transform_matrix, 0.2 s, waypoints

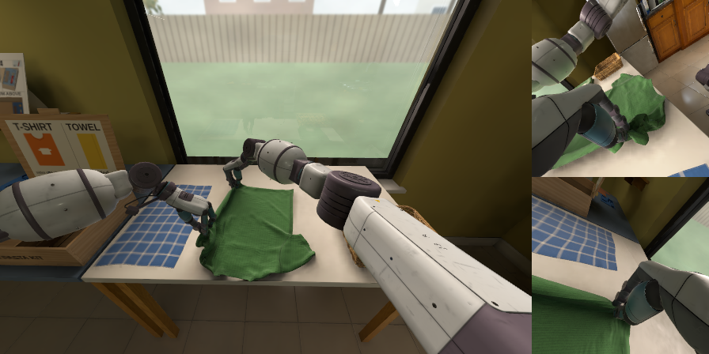R 953 159 30, 0 1 -100, 47 88 1, 0, tips 21 48 154, 31 64 155, 6 61 155. L 645 218 71, 0 -13 -99, -1 99 -13, 0, tips 22 -47 154, 34 -61 155, 6 -59 154. Base. Head 0 35. Camera 232 0 581, 82 0 -57, 0 -100 0
right matrix: -0.882 0.471 0.003 0.953 0.471 0.882 0.010 0.159 0.002 0.010 -1.000 0.030; gripper: 0.000; thumb: 0.021 0.048 0.154; index: 0.031 0.064 0.155; middle: 0.006 0.061 0.155
left matrix: -1.000 -0.013 -0.004 0.645 -0.012 0.991 -0.133 0.218 0.005 -0.133 -0.991 0.071; gripper: 0.000; thumb: 0.022 -0.047 0.154; index: 0.034 -0.061 0.155; middle: 0.006 -0.059 0.154
base: 0.000 0.000 0.000
head: 0.000 0.609

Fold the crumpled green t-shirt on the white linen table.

right matrix: -0.882 0.471 0.003 0.953 0.471 0.882 0.010 0.158 0.002 0.010 -1.000 0.031; thumb: 0.024 0.076 0.142; index: 0.028 0.045 0.147; middle: 0.007 0.052 0.150
left matrix: -1.000 -0.021 -0.002 0.643 -0.020 0.993 -0.116 0.215 0.005 -0.116 -0.993 0.092; thumb: 0.024 -0.075 0.142; index: 0.028 -0.044 0.147; middle: 0.007 -0.052 0.150
